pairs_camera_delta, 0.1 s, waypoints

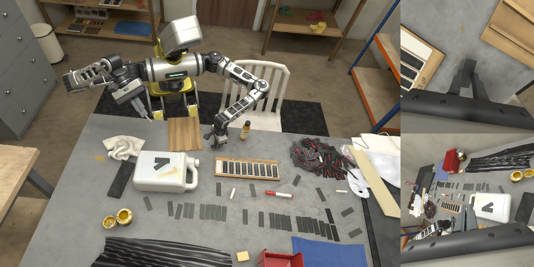R -216 -77 928, 49 82 29, -87 49 8, 1. L 94 60 1348, -5 59 81, -34 -77 54, 23. Base. Camera 1848, 4 -59 -81

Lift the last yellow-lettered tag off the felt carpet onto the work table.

R: position x=+0 y=+0 z=+0 grip=-1 | L: position x=-1 y=+8 z=+13 rotation rx=+0.0 ry=+0.4 rz=+0.3 grip=-9 | base forward=+0 left=+0 turn_left=+0.0
